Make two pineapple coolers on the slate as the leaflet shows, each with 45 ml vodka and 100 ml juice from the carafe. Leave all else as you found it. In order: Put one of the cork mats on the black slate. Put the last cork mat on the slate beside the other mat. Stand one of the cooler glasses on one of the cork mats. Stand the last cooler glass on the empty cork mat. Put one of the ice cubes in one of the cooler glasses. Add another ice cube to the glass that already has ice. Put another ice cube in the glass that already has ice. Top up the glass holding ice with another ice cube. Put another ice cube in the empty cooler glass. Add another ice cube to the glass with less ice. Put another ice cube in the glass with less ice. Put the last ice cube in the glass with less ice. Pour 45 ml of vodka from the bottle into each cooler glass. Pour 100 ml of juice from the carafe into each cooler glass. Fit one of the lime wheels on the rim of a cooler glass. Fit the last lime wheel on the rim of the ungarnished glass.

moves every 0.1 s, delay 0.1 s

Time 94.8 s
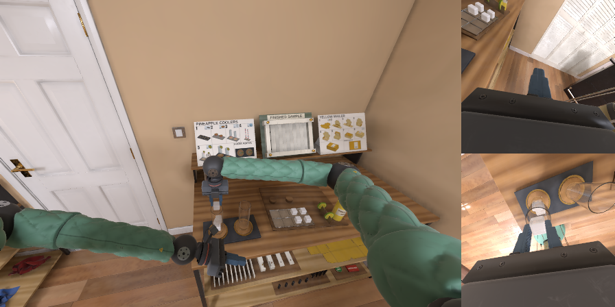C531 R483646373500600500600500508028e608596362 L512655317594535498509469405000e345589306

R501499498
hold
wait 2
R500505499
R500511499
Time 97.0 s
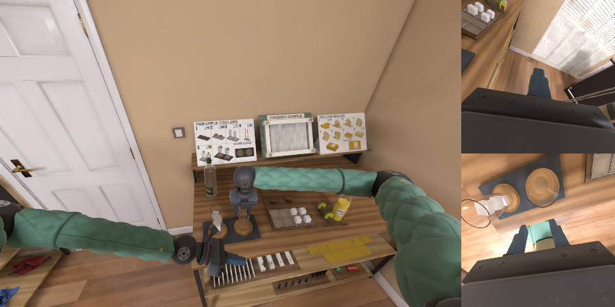C531 R515652364499600500600501508044e640593344 L512655317594535498509469405000e344589307

R549518509
R548520513
R547521515
R548521517
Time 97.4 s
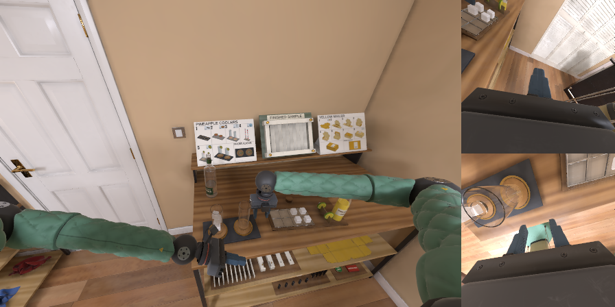C531 R537661367500600500600501508044e656589329 L512655317594535498509469405000e344590306

R546520517
R546519517
R546519516e513493483
R547518516e512490485
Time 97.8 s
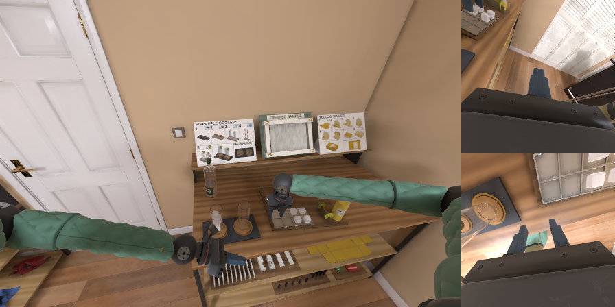C531 R558671376500600500600500508044e666586317 L512655317594535498509469405000e344590306

R547518516
R547517516
R546517515
R543516514
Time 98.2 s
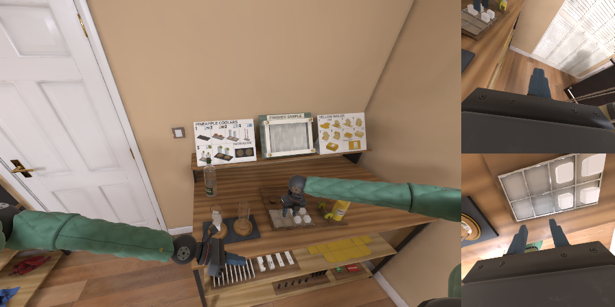C531 R579679383500600500600500508044e673582309 L512655317594535498510469405000e343590306

R531511511
R520506506
R509501502
hold
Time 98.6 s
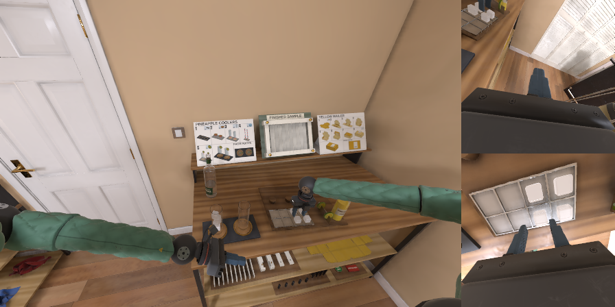C531 R593685388499600500600501508044e675580305 L512655317594535498510469405000e343591305

R499498499
hold
hold
hold
R499506499
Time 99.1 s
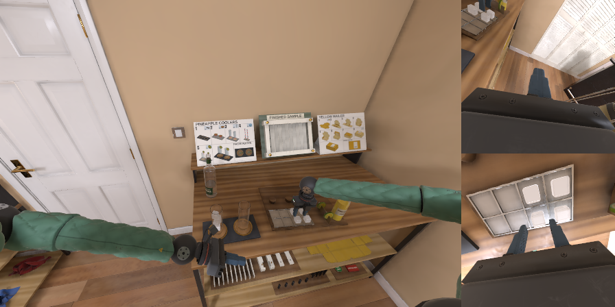C531 R594685389500600500600500508044e675580304 L512655317594535498509469405000e343591306

R499513499
R500516499
R500515498500500500474
R499510498
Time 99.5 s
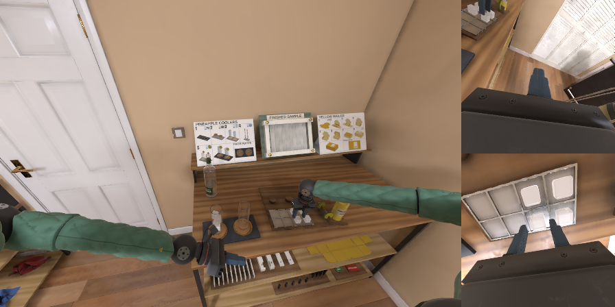C531 R594691389500600500600500508044e674582306 L512655317594535498509469405000e343591306

R499504498
hold
hold
hold
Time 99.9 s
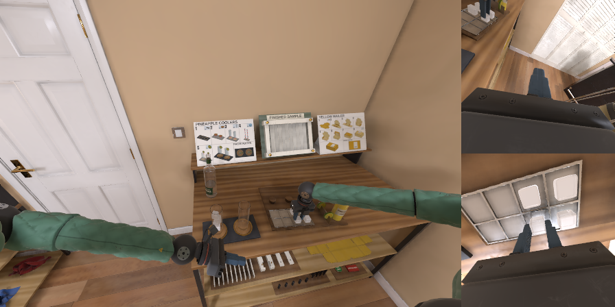C531 R594694389500600500600500508028e674583306 L512655317594535498509469405000e343591306

hold
hold
R499492499
R498483499
R490471498
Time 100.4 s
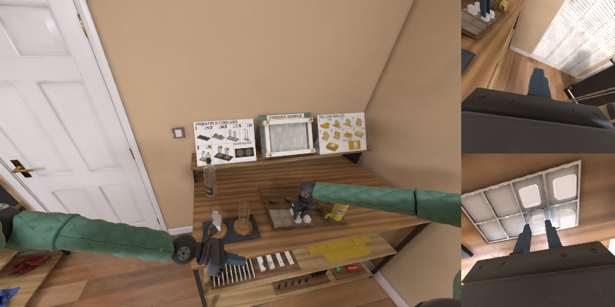C531 R594692389500600500600500508028e674583306 L512655317594535498509469405000e343591305

R480463497e497493508
R467465495
R456471494
R451474494
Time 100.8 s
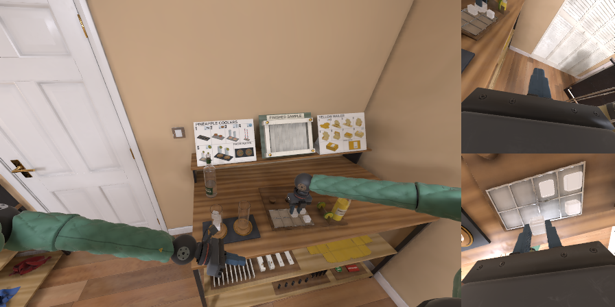C531 R584678387500600500600500508028e674580307 L512655317594535498509469405000e343591306

R452471494
R454468494
R457467494
R456466493e480502528 L500498497
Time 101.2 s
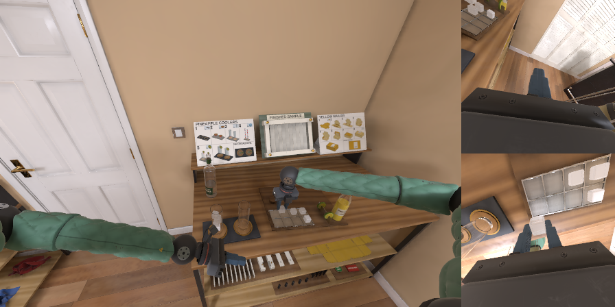C531 R564666385500600500600500508028e668583316 L512655317594535498509469405000e344591305

R456465493
R456466493
R455469493
R453472494
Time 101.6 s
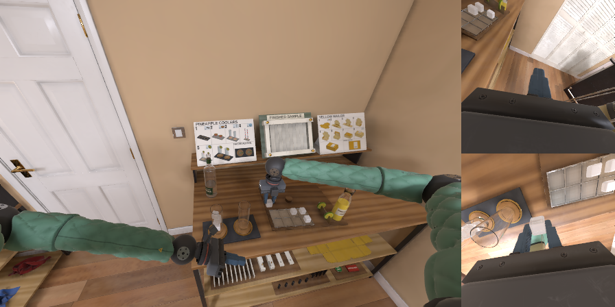C531 R545652383500600500600500508028e660583327 L512655317594535498509469405000e343591305

R452477493
R452486493e462507534
R453495493e462507532
R466502495e470510522
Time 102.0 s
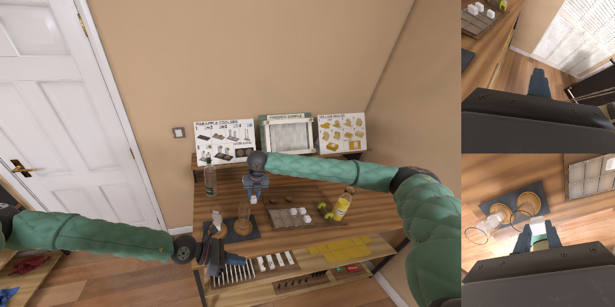C531 R524644380500600500600500508028e646586340 L512655317594535498509469405000e344590305

R480505497
R491504498
R498500498
hold
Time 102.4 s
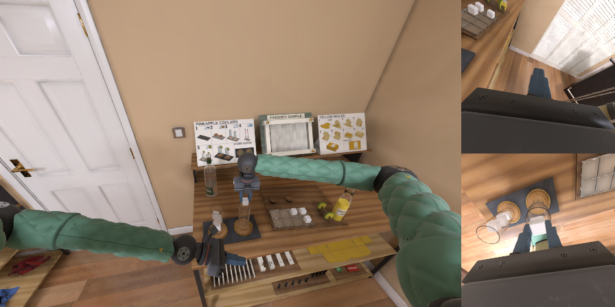C531 R517646379500600500600500508028e639589346 L512655317594535498509469405000e345590306

hold
hold
hold
R498498499
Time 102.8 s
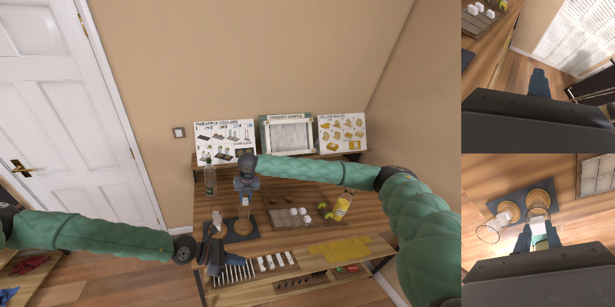C531 R517646379500600500600500508028e638589346 L512655317594535498509469405000e344590306

hold
hold
L502498497
hold
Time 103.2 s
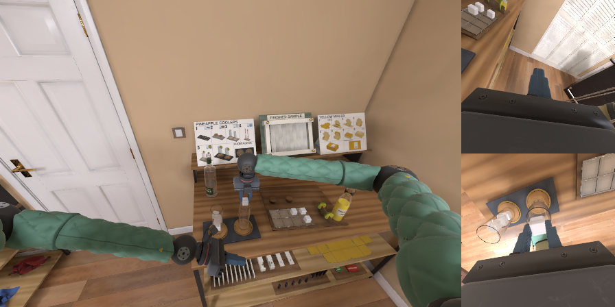C531 R517646379500600500600500508028e638589346 L512655317594535498509469405000e344590306

hold
R499505498
R499511498
R499514499
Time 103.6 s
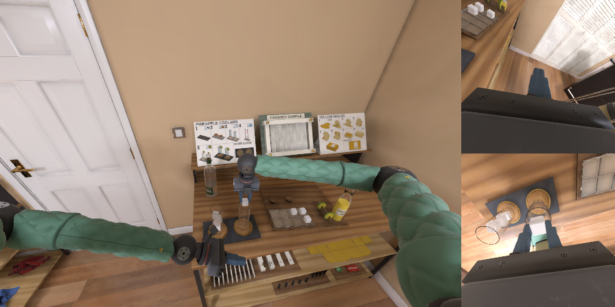C531 R517648379500600500600500508028e638589346 L512655317594535498509469405000e344590306

R500513499501500500510
R500507498501500500508
hold
hold
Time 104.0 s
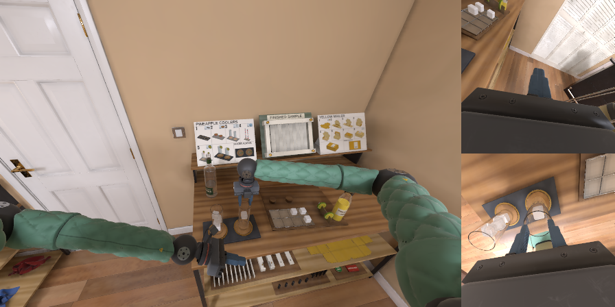C531 R517653379500600500600500508037e638592345 L512655317594535498509469405000e344590306

R499498499
R500493500
R504487501500500500508
R519488504
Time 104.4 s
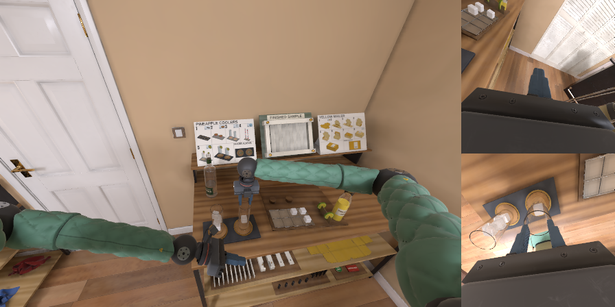C531 R517651379500600500600500508036e638591345 L512655317594535498509469405000e344590306

R534494508e520489486
R543500511
R547505512
R546513512
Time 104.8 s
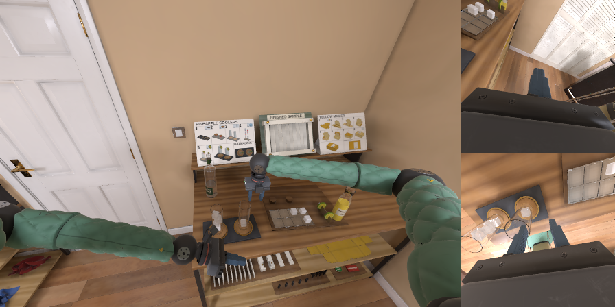C531 R532650384499600500600501508044e648587339 L512655317594535498509469405000e344590306

R543519512
R541524512
R539526511500500499500e513499485
R539526511
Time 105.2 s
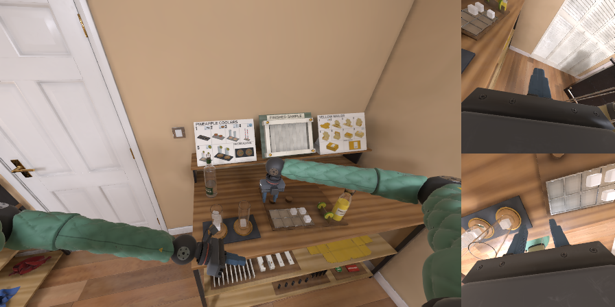C531 R551659390500600500600500508044e659586328 L512655317594535498509469405000e344590306

R540525511
R541525511
R541524511
R541524511
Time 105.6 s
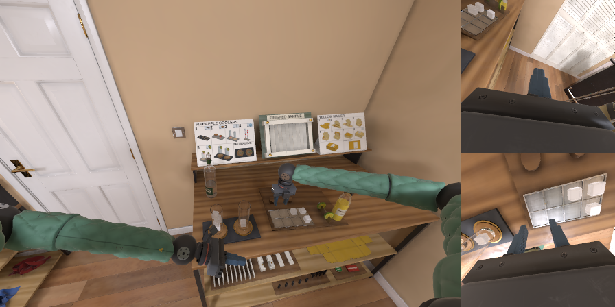C531 R569671395500600500600500508044e665585320 L512655317594535498509469405000e344591305

R541523511
R539521511e504501494
R535518510e502500497
R526513507
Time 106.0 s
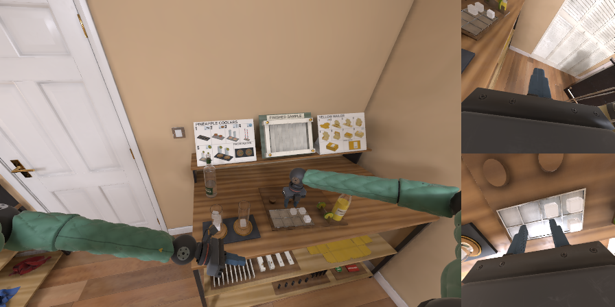C531 R587682401500600500600500508044e669584314 L512655317594535498510469405000e343591305

R516508503
R507503501
hold
hold
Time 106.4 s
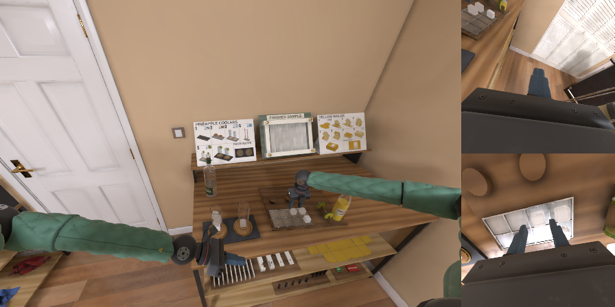C531 R593686403500600500600500508044e670584312 L512655317594535498509469405000e343591305

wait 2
R499506499
R499513499
R499516498
R500515498500500500474
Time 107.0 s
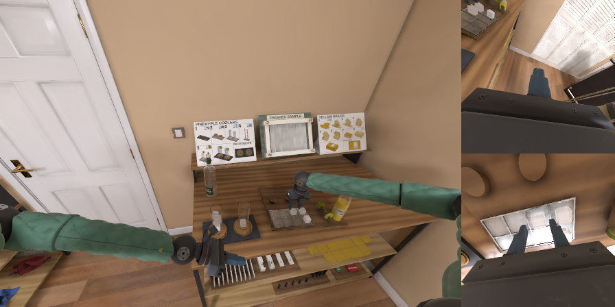C531 R593689403500600500600500508044e669585313 L512655317594535498509469405000e343591305

R500510498
R499503499
R499499499
hold
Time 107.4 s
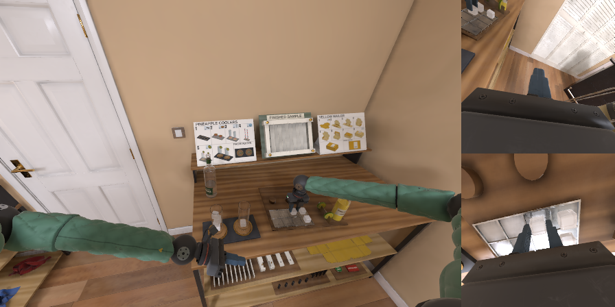C531 R593694402500600500600500508029e668587314 L512655317594535498509469405000e343591305

hold
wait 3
R500491499
R498482498
R490470496
